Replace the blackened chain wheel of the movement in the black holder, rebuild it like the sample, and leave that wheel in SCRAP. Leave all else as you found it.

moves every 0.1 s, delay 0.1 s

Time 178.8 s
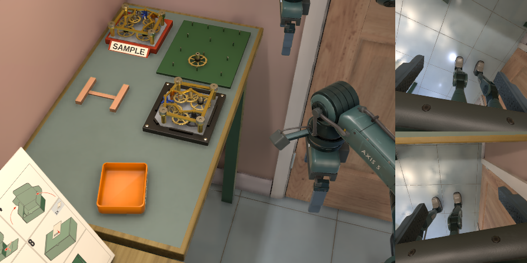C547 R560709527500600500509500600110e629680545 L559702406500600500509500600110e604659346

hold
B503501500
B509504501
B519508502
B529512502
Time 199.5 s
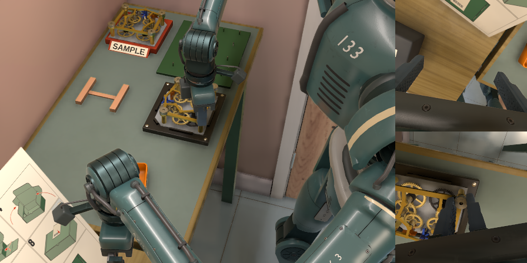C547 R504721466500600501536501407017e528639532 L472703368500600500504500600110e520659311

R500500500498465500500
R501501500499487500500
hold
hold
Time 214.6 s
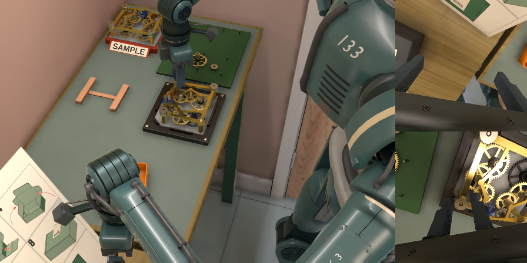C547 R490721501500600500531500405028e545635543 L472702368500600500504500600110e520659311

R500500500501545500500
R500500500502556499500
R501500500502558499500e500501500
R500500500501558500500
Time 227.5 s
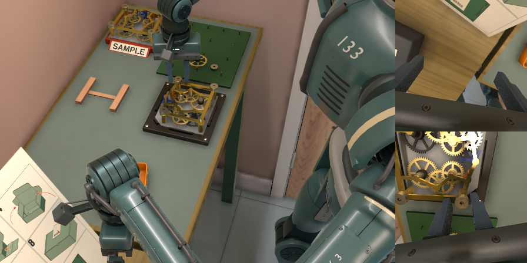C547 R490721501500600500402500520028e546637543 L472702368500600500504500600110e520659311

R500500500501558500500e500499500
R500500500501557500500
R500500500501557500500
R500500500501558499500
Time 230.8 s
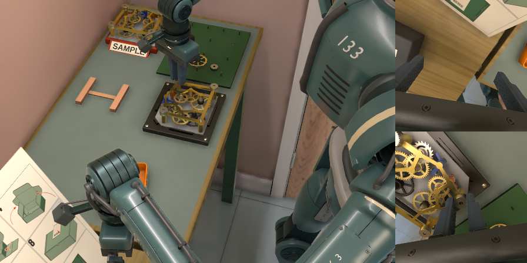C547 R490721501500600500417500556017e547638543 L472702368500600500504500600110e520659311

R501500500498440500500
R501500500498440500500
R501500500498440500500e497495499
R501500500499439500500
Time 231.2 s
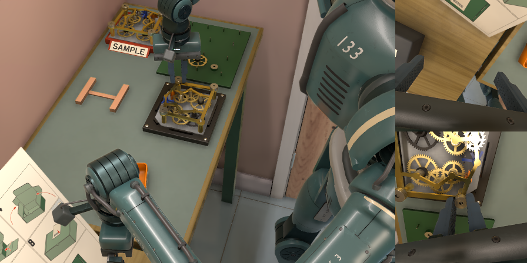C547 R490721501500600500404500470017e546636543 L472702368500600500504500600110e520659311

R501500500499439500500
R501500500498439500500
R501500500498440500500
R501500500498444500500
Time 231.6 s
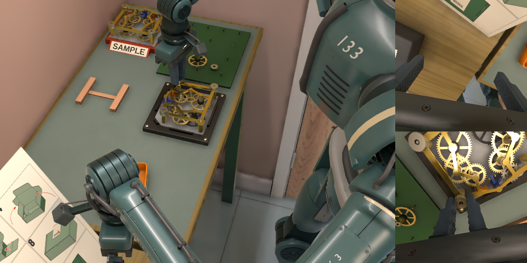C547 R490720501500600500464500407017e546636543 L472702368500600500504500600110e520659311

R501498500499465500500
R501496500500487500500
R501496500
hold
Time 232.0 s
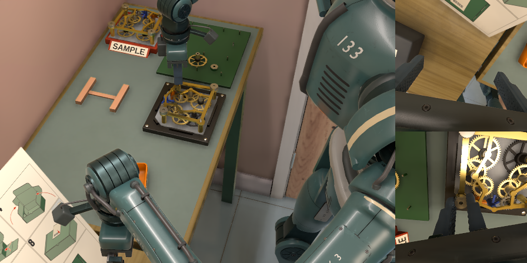C547 R490720501500600500506500400017e546635543 L472702368500600500504500600110e520659311

hold
R500496500e499495500
R502492501500504500500
R507489507500523500500
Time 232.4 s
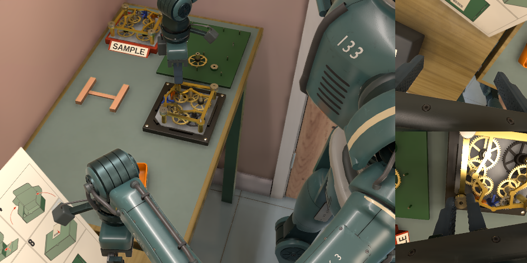C547 R490718501500600500505500400017e546634544 L472702368500600500504500600110e520658311

R514490515501544500500
R523499524501554499500
R529510529501556499500
R527522528501556499500
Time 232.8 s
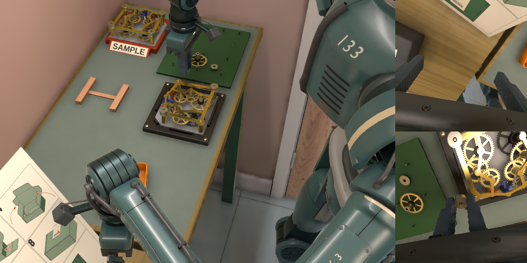C547 R496716507500600500453500412017e555633547 L472702368500600500504500600110e520659311

R521529522502556499500
R512529514502556499500
R505524506502552500500
R502516502501533500500
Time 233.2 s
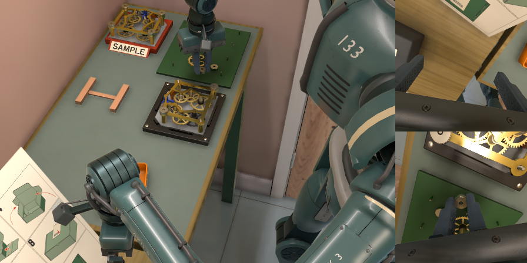C547 R506728517501600500401501485017e563635549 L472702368500600500504500600110e520659311

R501510500e494499499
R500504500500502500500e495498499
R499501500
hold
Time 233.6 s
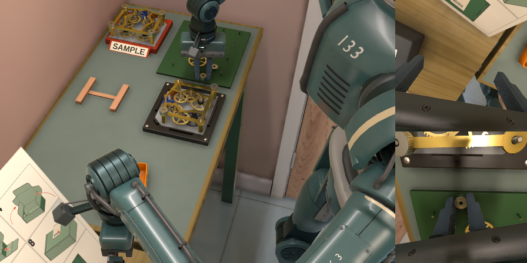C547 R506732518500600500400500504017e561635548 L472702368500600500504500600110e520659311

hold
R500500500500500500510
hold
hold
hold
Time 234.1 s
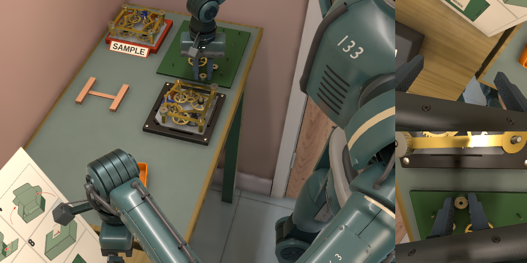C547 R506732518500600500400500504027e561635548 L472702368500600500504500600110e520659311

R500497500
R500490500
R499484498500511500500
R498481495501530500500
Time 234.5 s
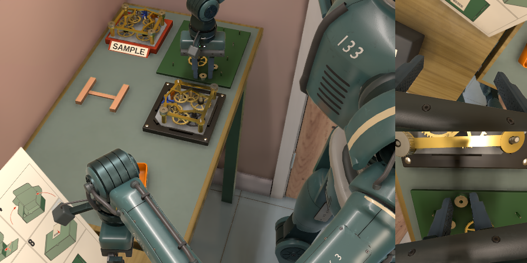C547 R506730518500600500400500505027e562634549 L472702368500600500504500600110e520659311

R494479489501545499500
R490479482501550499500
R486481475501550499500
R484484471501550500500
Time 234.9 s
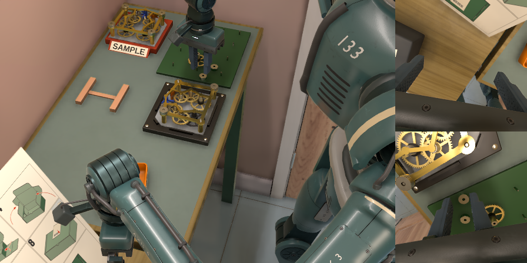C547 R503720512500600500424500565027e560634548 L472702368500600500504500600110e520659311

R484488470502550500500
R484491469502550499500e471503490
R483493468501551499500e469501488
R482494468501551500500
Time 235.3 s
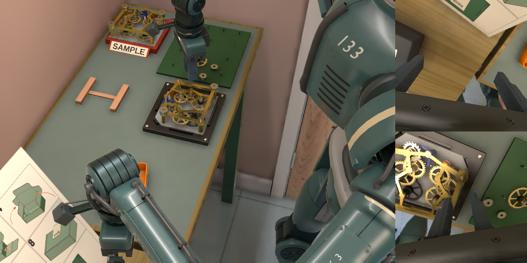C547 R495715498500600500488500599027e548635544 L472702368500600500504500600110e520659311

R483496468501550500500
R483498469501550500500
R483500469501551500500
R484502470502551500500
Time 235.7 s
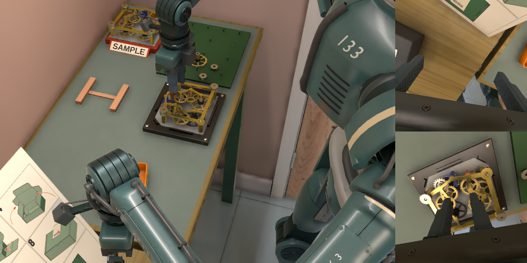C547 R488713484500600500559500581027e536639537 L472702368500600500504500600110e520659311

R486504475502550500500e478508482
R490506482501550501500e485505487
R495506490500539501500
R498503496500520500500
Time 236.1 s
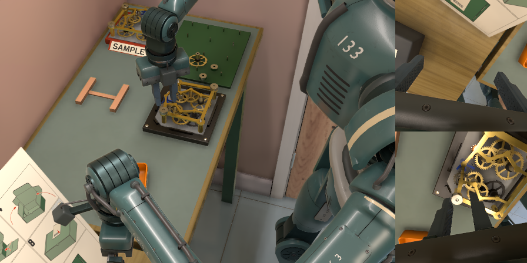C547 R482715474500600500598500521027e528642531 L472703368500600500504500600110e520659311

hold
R500500500
hold
hold
R499506499
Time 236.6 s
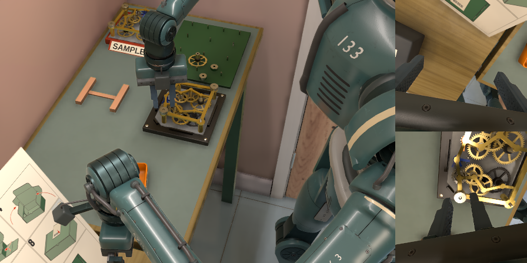C547 R482716474500600500599500511027e528642531 L472702368500600500504500600110e520659311

R499511498
R500512499
R500509500
R500505500
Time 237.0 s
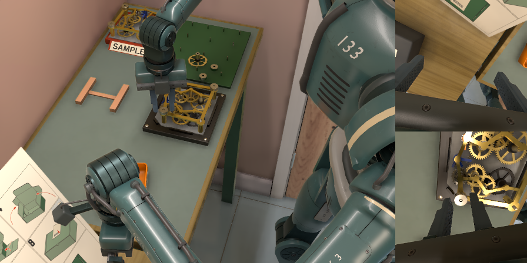C547 R482720474500600500599500511027e528644530 L472702368500600500504500600110e520659311

R500503500500500500472
hold
hold
hold
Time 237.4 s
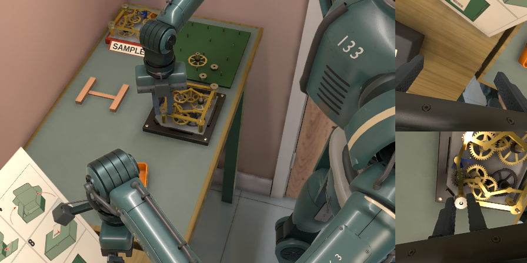C547 R482721473500600500599500511018e528644530 L472702368500600500504500600110e520659311

R500500500500496500500
R500500500499475500500
R500500500499453500500e498494500
R500500500499442500500
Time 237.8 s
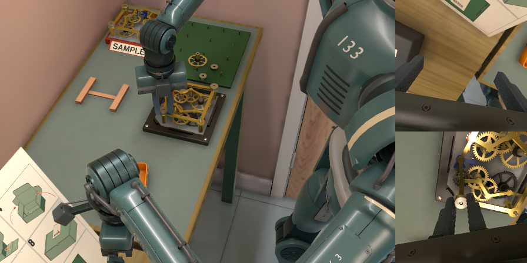C547 R482721473500600500594500535018e527644530 L472702368500600500504500600110e520659311

R500500500498440500500
R501500500498439500500e499495500
R501500500498440500500
R501500500498440500500
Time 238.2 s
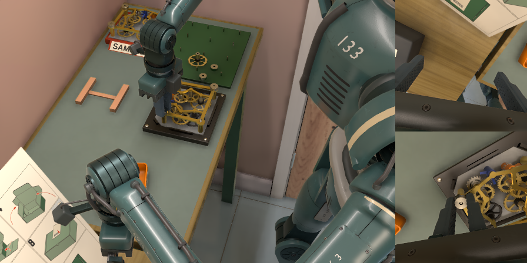C547 R482721473499600500532500595017e527641530 L472702368500600500504500600110e520658311

R501500500498440500500e498493500
R501500500498439500500
R501500500499439499500
R501500500499440499500
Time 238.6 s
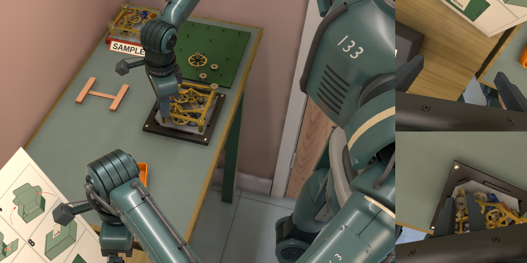C547 R482721473499600500446500584017e526639529 L472703368500600500504500600110e520659311

R501500500498440499500e498495499
R501500500498440499500
R501500501498440499500
R501500501498440499500e498495499
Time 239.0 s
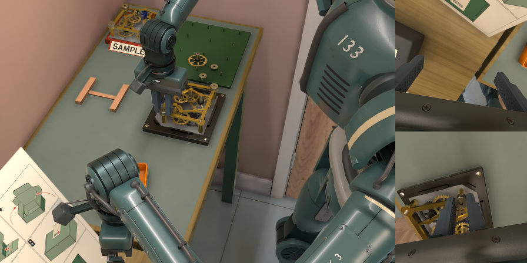C547 R482721473500600500401500511017e525638529 L472702368500600500504500600110e520658311

R501500501498440499500
R501500501499440500500
R501500501499440500500e498495499
R501500501498440500500
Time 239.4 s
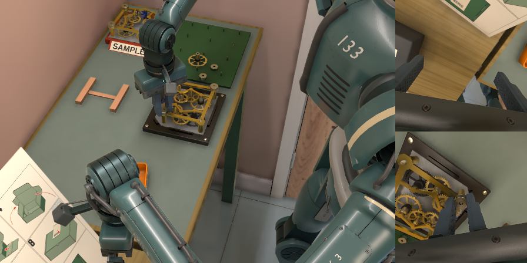C547 R482721473500600500429500430017e524636529 L472703368500600500504500600110e520659311

R501500501498439500500
R501500501498439500500e498496498
R501500501499444500500
R501500500499465500500
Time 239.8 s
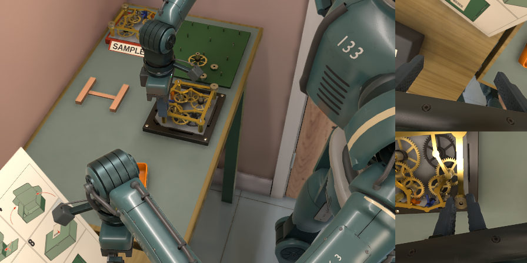C547 R482721473500600500510500401017e523634528 L472702368500600500504500600110e520658311

R501500500499487500500
hold
hold
R501500501500500499511
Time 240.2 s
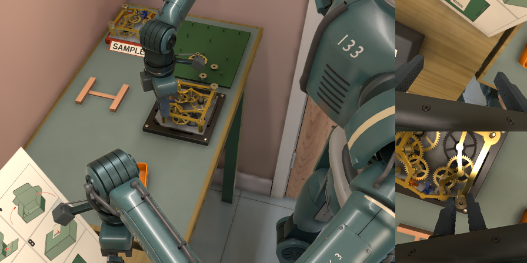C547 R482721473500600501531501405017e523634528 L472702368500600500504500600110e520658311

hold
hold
R500500499
R500500499500504500500
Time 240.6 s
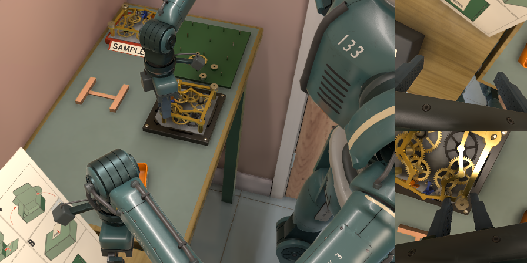C547 R482721474501600501531501405028e523634528 L472702368500600500504500600110e520658311

R499500499500524500500
R500500500501546500500e501501501
R500500501502556500500
R500500500502557500500
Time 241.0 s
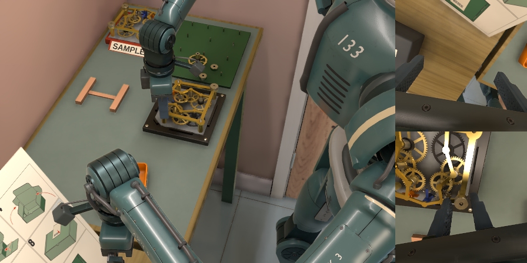C547 R482721474501600500486500401028e524635528 L472702368500600500504500600110e520659311

R500500500501557500500
R500500500501558500500e501501501
R500500500502558500500
R499499499502557500500
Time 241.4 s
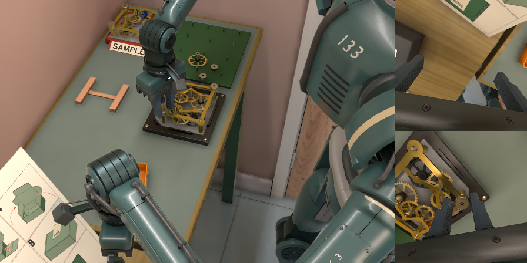C547 R482721474500600499416500445028e524636529 L472703368500600500504500600110e520659311

R500500500502558500500
R500500501502558500500
R500500500501558500500e502503501
R500500500501557500500
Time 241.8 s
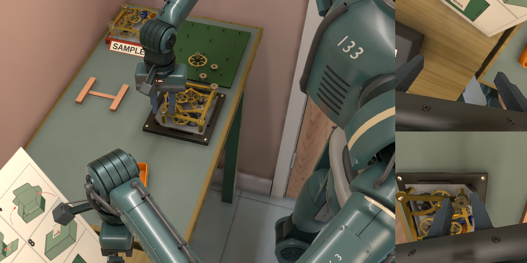C547 R482721474500600500404500528028e525638529 L472702368500600500504500600110e520659311

R500500500502557500500
R500500500502558500500e501502501
R499500500501558500500
R499500500501558500500
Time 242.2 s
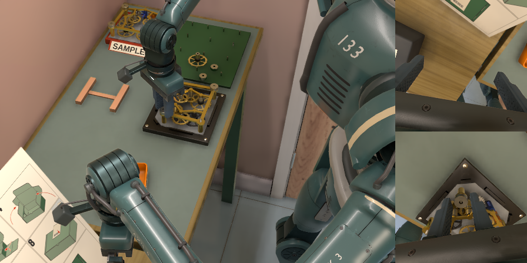C547 R482721474500600500458500591028e526640530 L472703368500600500504500600110e520659311

R500500500501558500500
R501500500502557500500
R500500500502557500500e501501501
R500500500501558500500
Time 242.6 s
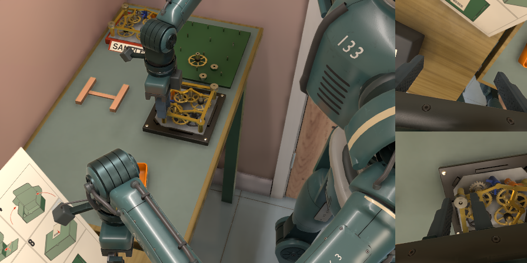C547 R482721474500600500541500591028e527642530 L472702368500600500504500600110e520659311

R499500500501558500500
R500500500501554500471
R500500500501534500500
hold
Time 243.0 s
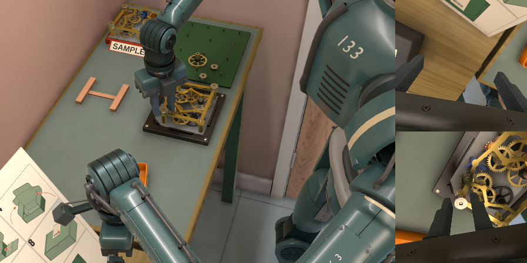C547 R482721474500600500594500535020e528644530 L472702368500600500504500600110e520659311

hold
R500500500500496500500
R500500500499475500500e498496499
R500500500499453500500
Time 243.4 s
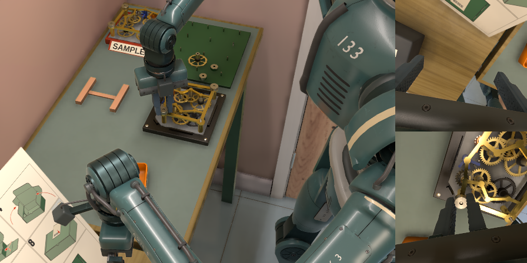C547 R482721473500600500593500537017e527644530 L472702368500600500504500600110e520659311

R500500500499442500500
R501500500498440500500e498493500
R501500500498440500500
R501500500498440500500
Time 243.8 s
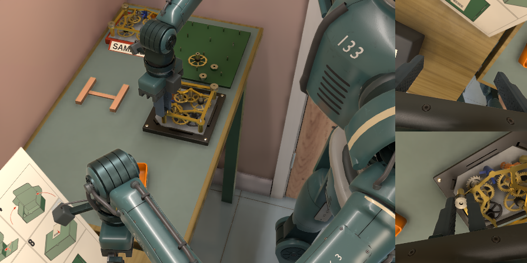C547 R482721473499600500534500594017e526641530 L472703368500600500504500600110e520659311

R501500500498440500500
R501500500498440499500e498493500
R501500500498440499500
R501500500498440499500
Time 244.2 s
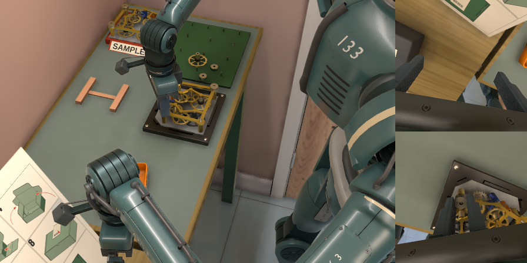C547 R482721473500600500448500586017e526639530 L472703368500600500504500600110e520659311

R501500501498439500500e498494499
R501500501498439500500
R501500501499440500500
R501500501499440499500
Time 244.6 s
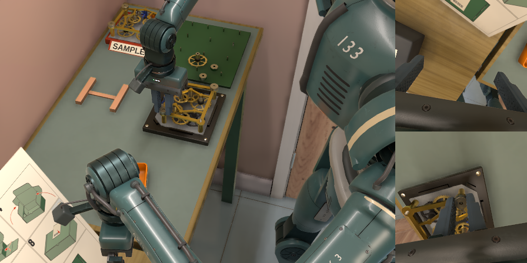C547 R482721473500600499401500513017e525637529 L472702368500600500504500600110e520659311

R501500501499440499500e497494498
R501500501498440500500
R501500501498440500500
R501500501499440500500
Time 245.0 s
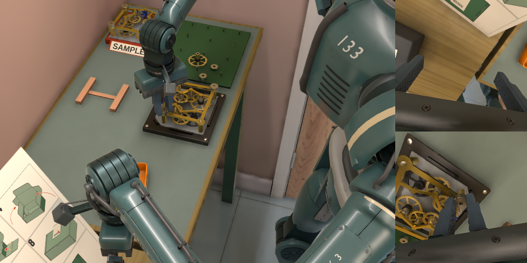C547 R482721473500600500428500431017e524636529 L472702368500600500504500600110e520659311

R501500501499440500500e498494499
R501500501498439500500
R501500501498439500500
R501500501498444500500
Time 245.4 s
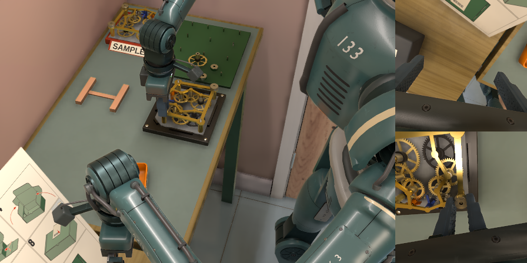C547 R482721473500600500497500400017e524634528 L472703368500600500504500600110e520659311

R501500501499465499500e498497498
R501500500500487499500
hold
hold
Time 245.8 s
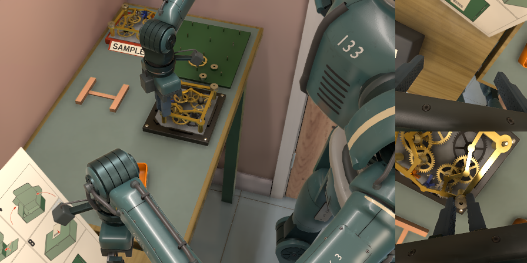C547 R482721473500600501549501413017e523633528 L472702368500600500504500600110e520659311

R501500501500500500511
hold
hold
hold
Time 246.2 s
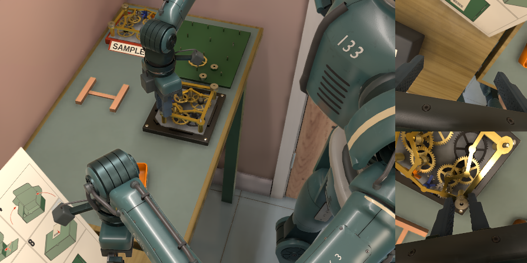C547 R482721474500600501550501413028e523633528 L472702368500600500504500600110e520659311

R499500499500504500500
R500500499500524500500
R500500500501545500500
R500500501502556499500e501502501
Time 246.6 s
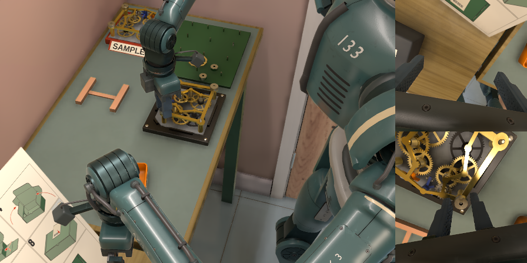C547 R482721473500600500527500404028e524634528 L472702368500600500504500600110e520659311

R500500500501558500500
R500500499501558500500
R500500500502557500500
R499500500502558500500e500501500
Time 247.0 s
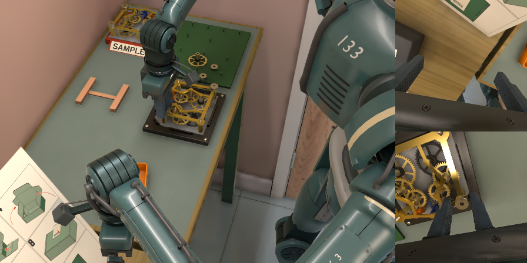C547 R482721473500600500445500416028e524636529 L472702368500600500504500600110e520659311

R500500500501558500500
R500500500501557500500
R500500501502557500500
R500500500502558500500e501501501
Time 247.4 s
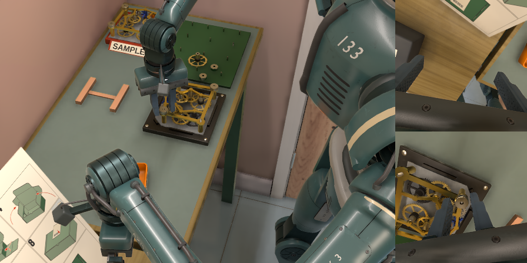C547 R482721474500600500401500486028e525638529 L472702368500600500504500600110e520659311

R500500499501558500500
R500500499501558500500
R500500500501558500500
R500500500501557500500
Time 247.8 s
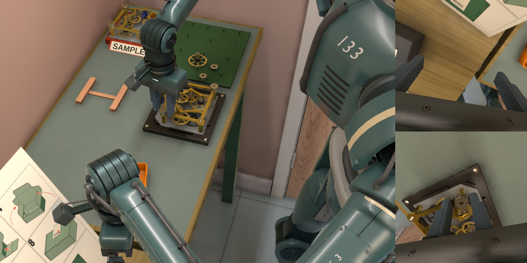C547 R482721473500600500425500566028e526639530 L472702368500600500504500600110e520659311

R500500500501557499500e501503500
R500500500501558499500
R500500500502558500500
R500500501502558500500e501504500
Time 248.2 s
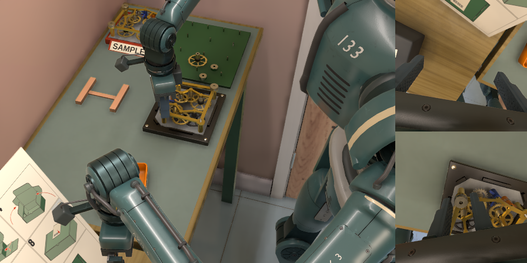C547 R482721473500600500501500600028e527641530 L472702368500600500504500600110e520659311

R499499500501557500500
R499500500501557500500
R500500500502554500471e501504500
R500500500501534500500
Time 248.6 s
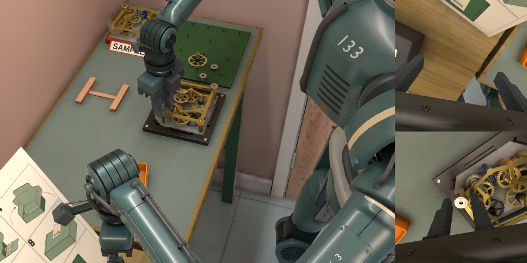C547 R482721474500600500575500566028e527643530 L472702368500600500504500600110e520659311

R500500500500513500500
hold
R500500500500496500500
R500500500500475500500
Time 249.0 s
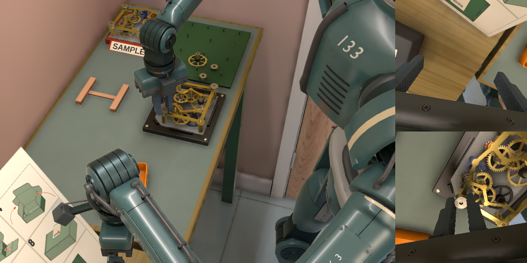C547 R482721474500600500587500549017e527643530 L472702368500600500504500600110e520659311

R501500500499452500500e498496499
R501500500498442500500
R501500500498440500500e498493500
R501500500498440500500
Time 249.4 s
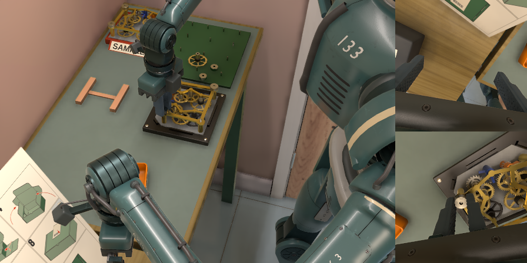C547 R482720473499600500536500593017e527641530 L472702368500600500504500600110e520659311

R501500500498440500500
R501500500498440500500e498495499
R501500500498439499500
R501500500499439499500
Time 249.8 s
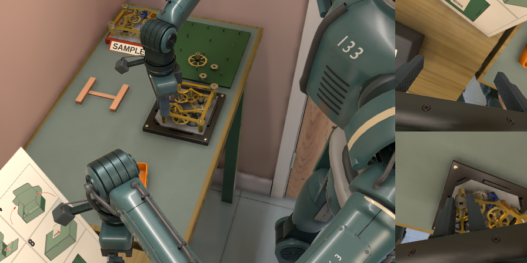C547 R482720473499600500460500592017e526640530 L472702368500600500504500600110e520659311

R501500501498440500500e498494499
R501500501498440500500
R501500501499440499500
R501500501499440499500
